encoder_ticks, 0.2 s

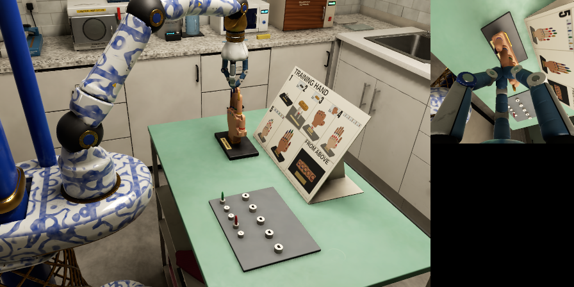R joints -22 34 4 66 -2 79 84, 556 225 234, 1 0 -100, 53 -85 0, 0, tips 0 -7 146, 7 4 146, -4 1 146. Torso joints 540. Base. Camera 133 -892 715, 26 82 -52, 95 -30 1
1799,2436,2098,2804,2020,2948,3001,0,0,-7,146,7,4,146,-4,1,146,540,0,0,2048

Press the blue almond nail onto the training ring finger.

1799,2437,2097,2794,2020,2959,3001,0,1,2,140,-6,-4,138,9,-5,138,540,0,0,2048
